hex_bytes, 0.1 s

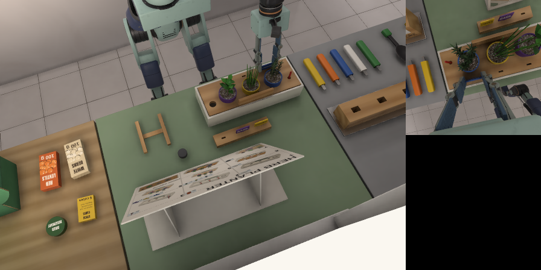R 167 796 618, 7 97 -23, -94 -1 -34, 45. Base. Camera 891, -5 91 41, 100 5 0

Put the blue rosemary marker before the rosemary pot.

80080080080080080090E800800800
